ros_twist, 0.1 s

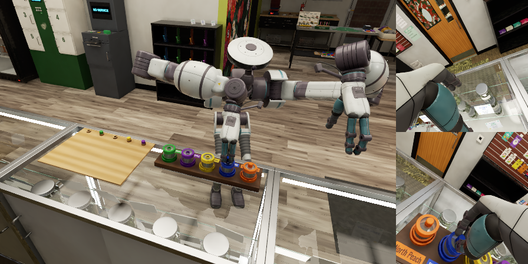R 746 -164 106, 4 -2 -100, 94 -33 4, 8, tips 22 42 153, 34 70 154, 9 72 154. L 832 172 264, 0 0 -100, -100 0 0, 119, tips 21 14 152, 30 -130 154, 6 -130 154. Base. Camera 1462 -301 678, -84 2 -54, 1 100 2

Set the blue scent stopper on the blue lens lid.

right_twist: {linear: {x: 0.000, y: 0.001, z: -0.010}, angular: {x: 0.00, y: 0.00, z: 0.00}}
right_gripper: {position: 0.000}
right_thumb: {thumb_x: -0.005, thumb_y: -0.020, thumb_z: 0.003}
right_index: {index_x: -0.002, index_y: 0.012, index_z: 0.004}
right_middle: {middle_x: -0.007, middle_y: 0.015, middle_z: 0.009}
left_twist: {linear: {x: 0.000, y: 0.000, z: 0.000}, angular: {x: 0.00, y: 0.00, z: 0.00}}
left_gripper: {position: 0.119}
left_thumb: {thumb_x: 0.000, thumb_y: 0.000, thumb_z: 0.000}
left_index: {index_x: 0.000, index_y: 0.000, index_z: 0.000}
left_middle: {middle_x: 0.000, middle_y: 0.000, middle_z: 0.000}
cmd_vel: {linear: {x: 0.000, y: 0.000}, angular: {z: 0.00}}
